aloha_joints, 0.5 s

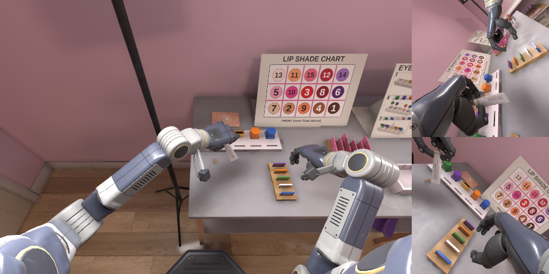R joints 62 7 -32 116 26 -92 -33, 404 -309 97, -1 0 -100, 98 19 -1, 43, tips 14 18 124, 23 76 125, 7 76 126, -10 40 66, -21 39 60. L joints 31 34 -75 98 38 -46 -21, 486 -70 121, 37 -22 -90, -34 87 -35, 7, tips 17 -32 106, 18 -63 108, 6 -44 64, -10 -43 57, -22 -42 52. Torso joints 609. Base. Head 0 53. Camera 107 -1 663, 60 0 -80, 0 -100 0
[0.534, 0.594, -1.303, 1.709, 0.660, -0.801, -0.368, 0.07, 0.017, -0.032, 0.106, 0.018, -0.063, 0.108, 0.006, -0.044, 0.064, -0.010, -0.043, 0.057, -0.022, -0.042, 0.052, 1.087, 0.116, -0.559, 2.030, 0.460, -1.600, -0.568, 0.44, 0.014, 0.018, 0.124, 0.023, 0.076, 0.125, 0.007, 0.076, 0.126, -0.010, 0.040, 0.066, -0.021, 0.039, 0.060, 0.609, 0.000, 0.000, 0.000, 0.002, 0.920]

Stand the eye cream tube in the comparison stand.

[0.319, 0.757, -1.294, 1.528, 0.530, -0.696, -0.475, 0.00, 0.018, -0.037, 0.104, 0.019, -0.059, 0.106, 0.006, -0.044, 0.065, -0.010, -0.042, 0.058, -0.022, -0.042, 0.052, 1.087, 0.116, -0.559, 2.030, 0.460, -1.600, -0.569, 0.45, 0.014, 0.018, 0.124, 0.023, 0.076, 0.125, 0.007, 0.076, 0.126, -0.010, 0.040, 0.066, -0.021, 0.039, 0.060, 0.609, 0.000, 0.000, 0.000, 0.001, 0.919]
